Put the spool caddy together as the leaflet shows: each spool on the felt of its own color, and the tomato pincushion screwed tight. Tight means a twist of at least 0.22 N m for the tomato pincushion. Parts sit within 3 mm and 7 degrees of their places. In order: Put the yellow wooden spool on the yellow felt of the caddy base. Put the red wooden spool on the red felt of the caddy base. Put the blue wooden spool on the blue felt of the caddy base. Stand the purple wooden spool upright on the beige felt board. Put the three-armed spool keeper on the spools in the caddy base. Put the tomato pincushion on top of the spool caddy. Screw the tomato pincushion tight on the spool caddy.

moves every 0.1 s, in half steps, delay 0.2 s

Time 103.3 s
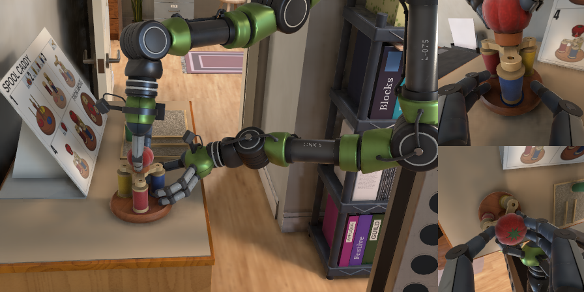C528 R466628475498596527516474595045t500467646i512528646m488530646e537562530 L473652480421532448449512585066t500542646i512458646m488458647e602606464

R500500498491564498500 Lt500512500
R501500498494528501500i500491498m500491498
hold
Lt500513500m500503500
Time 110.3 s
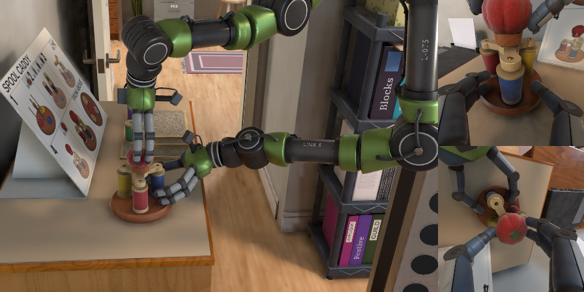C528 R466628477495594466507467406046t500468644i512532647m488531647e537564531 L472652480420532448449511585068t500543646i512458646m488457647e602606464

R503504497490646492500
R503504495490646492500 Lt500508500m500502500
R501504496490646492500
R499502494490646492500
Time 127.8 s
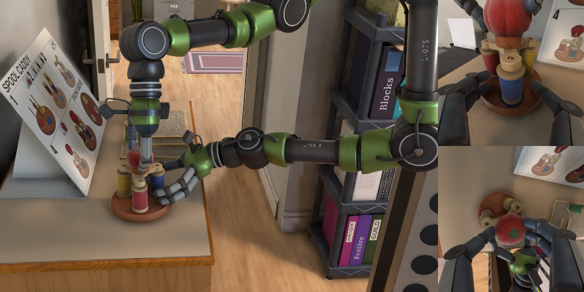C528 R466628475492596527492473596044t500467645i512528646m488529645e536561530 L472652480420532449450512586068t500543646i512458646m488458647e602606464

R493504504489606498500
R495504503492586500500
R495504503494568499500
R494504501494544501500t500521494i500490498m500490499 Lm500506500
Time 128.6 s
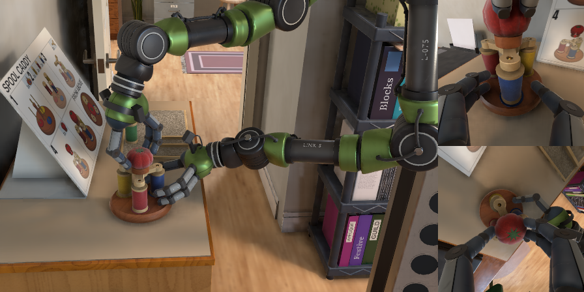C528 R465628476515597518566477571044t500467646i512528645m488529645e536561530 L472652481420532449450511586068t500543645i512458646m488457647e602606464

Lm500507500
Lt500504500
hold
Rt500511497i500495499m500494499
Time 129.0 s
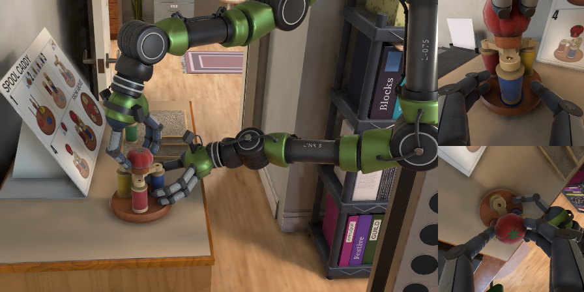C528 R465628476515597518566476571044t500467646i512528645m488530645e536561530 L472652480420532449450511586068t500543645i512458646m488458647e602606464

Rt500499500i500499500m500499500
Rt500498500i500501500m500501500
Rt500498500i500503500m500503500
R498498500497500503500t500497500i500504500m500504500 L505518497
R498484499495496505500t500493500i500510501m500508501 L505506497
R498460499492492510500t500489500i500516501m500514501 L506492499m500507499
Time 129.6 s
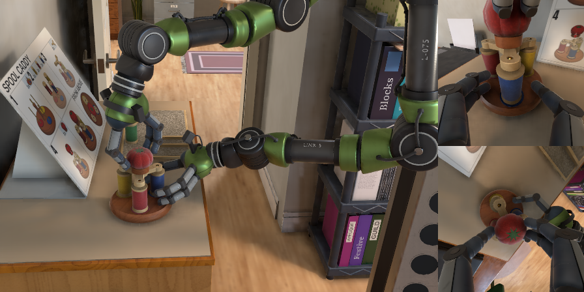C528 R465628476514597517567477571050t500464646i512531645m488533645e536562531 L472652480420532449450511586068t500543645i512458646m488458647e602606464

R498432500487488515500i500512501m500511501 L509478502
R507424513482484521500 L519462512
R522430532479480523500m500502500 L537452524t500499500m500497500
R535448551479478525500 L558448538t500497500m500494501
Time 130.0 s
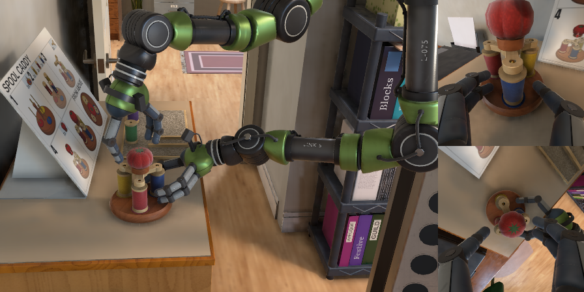C528 R463619475506599511563488576074t500454646i512545647m488545647e541571535 L473649480421534448449512585068t500546646i512458646m488464646e604606463

R543462568479476525500 L575446548
R543470576477476526500 L580444553
R543474578477476526500 L578444551
R541476577479478525500 L565452542
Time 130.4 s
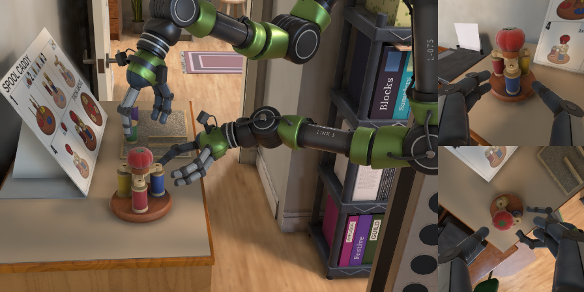C528 R469611485489599498553507585074t500454646i512545647m488545647e552587546 L484640488421534448449512585068t500544646i512458646m488459647e608604455

R540478573481480523500 L549464534
R535482562482482521500 L532476521
R528486549487486515500 L519488512
R520490530492490510500
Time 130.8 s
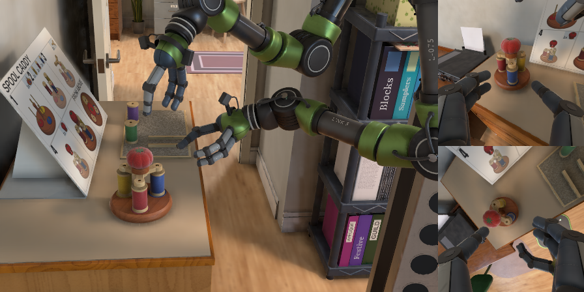C528 R475607496476596484540525588075t500454646i512545647m488545647e563598559 L493633494421534448449512585068t500543646i512458646m488459647e607602447

R512494516
hold
hold
hold
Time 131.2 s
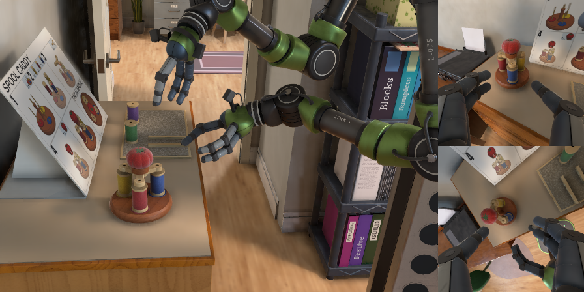C528 R478606500472594480535530589075t500454646i512545647m488545647e567600562 L494633494422534448449512585068t500543646i512458646m488459647e607602447

R502500501
hold
R505500503
hold
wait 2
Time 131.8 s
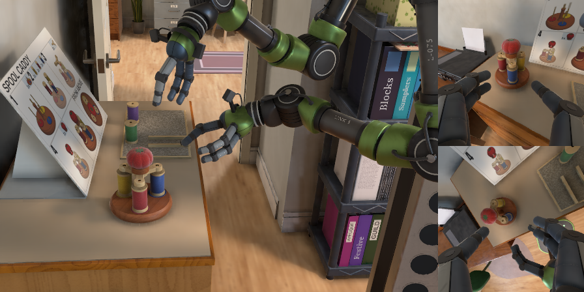C528 R478606500473594480535529589075t500454646i512545647m488545647e567600562 L494633494422534448449512585068t500543646i512458646m488459647e607602447

hold
hold
hold
hold
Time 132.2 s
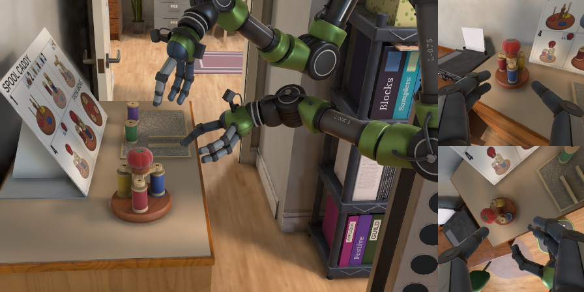C528 R478606500473594480535529589075t500454646i512545647m488545647e567600562 L494633494422534448449512585068t500543646i512458646m488459647e607602447

hold
hold
hold
hold
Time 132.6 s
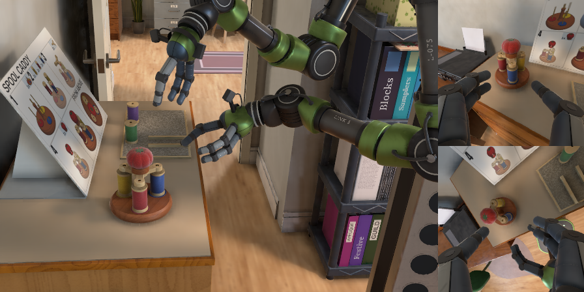C528 R478606500473594480535529589075t500454646i512545647m488545647e567600562 L494633494422534448449512585068t500543646i512458646m488459647e607602447

done
